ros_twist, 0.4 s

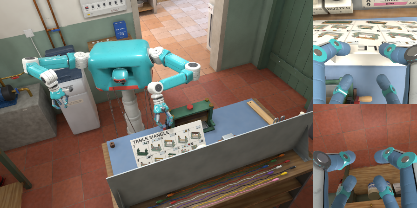R 406 -326 350, 1 1 -100, 81 -59 0, 38, tips 0 -25 123, 25 0 123, 0 26 123, -25 0 123. L 570 302 309, 50 18 -85, 78 -51 35, 51, tips 0 32 123, 33 0 123, 0 -32 123, -32 0 123. Base. Camera 1471 347 1292, -74 -6 -67, -1 100 -8

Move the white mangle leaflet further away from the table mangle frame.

right_twist: {linear: {x: -0.002, y: 0.001, z: 0.001}, angular: {x: 0.00, y: 0.00, z: 0.00}}
right_gripper: {position: 0.038}
right_thumb: {thumb_x: 0.000, thumb_y: 0.000, thumb_z: 0.000}
right_index: {index_x: 0.000, index_y: 0.000, index_z: 0.000}
right_middle: {middle_x: 0.000, middle_y: 0.000, middle_z: 0.000}
right_ring: {ring_x: 0.000, ring_y: 0.000, ring_z: 0.000}
left_twist: {linear: {x: -0.002, y: 0.000, z: 0.001}, angular: {x: 0.00, y: 0.00, z: 0.00}}
left_gripper: {position: 0.051}
left_thumb: {thumb_x: 0.000, thumb_y: 0.000, thumb_z: 0.000}
left_index: {index_x: 0.000, index_y: 0.000, index_z: 0.000}
left_middle: {middle_x: 0.000, middle_y: 0.000, middle_z: 0.000}
left_ring: {ring_x: 0.000, ring_y: 0.000, ring_z: 0.000}
cmd_vel: {linear: {x: 0.002, y: -0.001}, angular: {z: 0.016}}
